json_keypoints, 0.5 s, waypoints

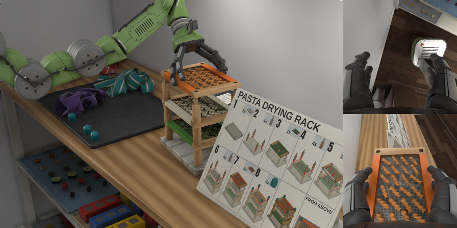R 493 -623 262, -34 -63 -70, -88 47 0, 120, tips 18 -68 147, 18 68 147, -18 80 142, -18 -80 142. L 246 436 68, 0 0 -100, 0 -100 0, 126, tips 18 74 147, 18 -74 147, -18 -74 147, -18 74 147. Base. Camera -744 -1438 803, 73 55 -41, 58 -81 -5
{"right": {"points": [533.3, -547.9, 345.7, 554.7, -656.7, 261.9, 431.3, -590.2, 261.3], "thumb": [18.5, -68.1, 146.7], "index": [18.4, 68.2, 146.8], "middle": [-18.4, 80.0, 141.7], "ring": [-18.4, -80.3, 141.8]}, "left": {"points": [246.6, 436.2, 188.4, 246.3, 363.1, 68.4, 246.3, 509.2, 68.4], "thumb": [18.4, 74.0, 146.6], "index": [18.4, -74.1, 146.5], "middle": [-18.4, -74.1, 146.5], "ring": [-18.4, 74.1, 146.5]}, "base": [0.0, 0.0, 0.000]}

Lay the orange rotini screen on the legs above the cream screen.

{"right": {"points": [533.0, -547.2, 342.8, 554.4, -655.9, 259.0, 431.3, -589.6, 258.2], "thumb": [18.5, -68.0, 146.8], "index": [18.4, 68.3, 147.0], "middle": [-18.4, 25.3, 149.6], "ring": [-18.4, -24.4, 148.7]}, "left": {"points": [246.2, 436.3, 188.4, 246.1, 363.1, 68.5, 246.1, 509.2, 68.4]}, "base": [-0.2, -0.1, 0.000]}
